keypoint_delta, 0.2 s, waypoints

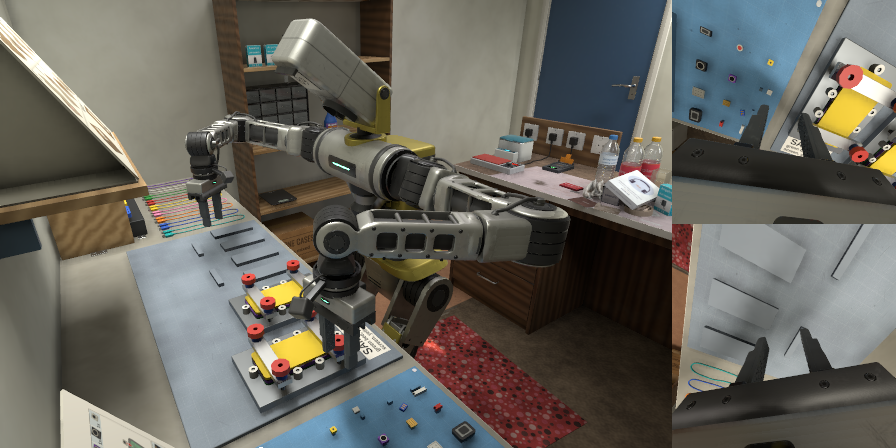R -355 460 1071, 0 100 0, -34 0 -94, 43. L -10 460 524, 0 100 -1, -67 0 74, 41. Base. Camera 1425, -1 42 91, 100 3 0

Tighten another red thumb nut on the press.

done
